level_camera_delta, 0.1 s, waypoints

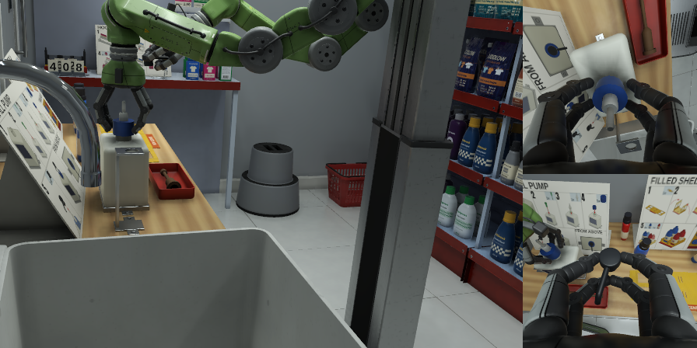R -269 183 1462, -70 64 -30, -39 0 92, 23, tips 19 -19 146, 18 20 146, -18 5 141, -18 -5 141. L -294 305 1236, 0 100 0, 100 0 -1, 46, tips 18 31 146, 18 -31 146, -18 -31 147, -18 31 147. Base. Camera 490, 3 31 95, 100 -8 0

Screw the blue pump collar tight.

R500500500500500500486t500536478i502452469m500469479r500531479 L500500500500427500479t500489499i500512498m500513498r500487498 B500499500
